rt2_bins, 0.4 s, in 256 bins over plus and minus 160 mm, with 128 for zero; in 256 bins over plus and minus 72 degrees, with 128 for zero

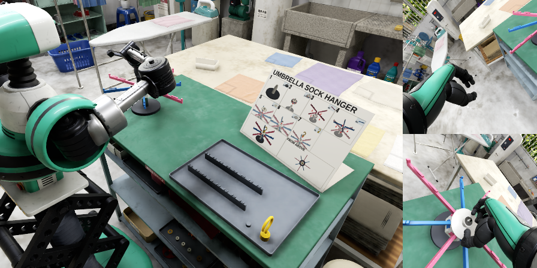R 558 138 983, -1 1 -100, 92 39 0, 25, tips 17 19 107, 17 74 107, 6 44 74, -10 41 63, -22 40 57. L 396 561 1132, 1 0 -100, -100 0 -1, 18, tips 15 -30 125, 24 -63 125, 6 -63 125, -10 -40 66, -21 -39 60. Base. Camera -176 -811 1578, 61 50 -61, 63 -77 0

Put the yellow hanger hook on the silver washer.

0 120 104 171 129 128 126 191 128 128 128 128 128 128 128 128 128 128 128 131 129 128 129 128 128 128 128 128 128 208 128 128 128 128 128 128 128 128 128 128 128 128 128 128 128 128 128 128
